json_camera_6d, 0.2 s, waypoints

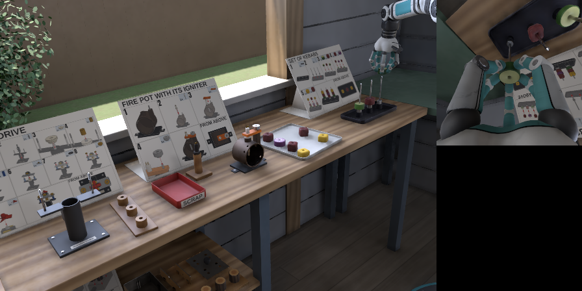R 753 -351 1857, 6 85 52, -73 -33 61, 35, tips 0 -25 147, 25 -8 147, 15 21 146, -15 21 146, -24 -8 147. Base. Camera 665, -7 -92 -40
{"arm": {"position": [0.753, -0.351, 1.857], "rotation": [-0.686, 0.414, -0.598, -0.725, -0.327, 0.606], "gripper": 0.035, "thumb": [0.000, -0.025, 0.147], "index": [0.025, -0.008, 0.147], "middle": [0.015, 0.021, 0.146], "ring": [-0.015, 0.021, 0.146], "little": [-0.024, -0.008, 0.147]}, "base": [0.000, 0.000, 0.000]}

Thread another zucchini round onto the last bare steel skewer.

{"arm": {"position": [0.755, -0.341, 1.862], "rotation": [-0.686, 0.415, -0.597, -0.725, -0.329, 0.605], "gripper": 0.020, "thumb": [0.000, -0.014, 0.142], "index": [0.009, -0.002, 0.139], "middle": [0.008, 0.008, 0.139], "ring": [-0.008, 0.008, 0.140], "little": [-0.009, -0.002, 0.139]}, "base": [0.000, 0.000, 0.000]}
